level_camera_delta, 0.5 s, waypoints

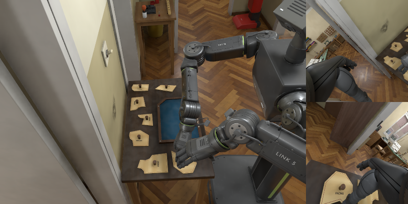R 82 909 539, 0 100 0, -38 0 -92, 81, tips 13 -11 103, 20 89 104, 5 90 105, -8 34 56, -18 33 50. L 87 631 353, 0 100 0, 100 0 -5, 81, tips 13 10 103, 18 -89 104, 3 -90 105, -11 -90 102, -24 -88 86. Base. Camera 1806, -5 73 68, 100 6 0

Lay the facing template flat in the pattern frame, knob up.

R500514500500495501474t500518501i500481501m500483500r499500502l500500500 L500499500500500500500 B500500500
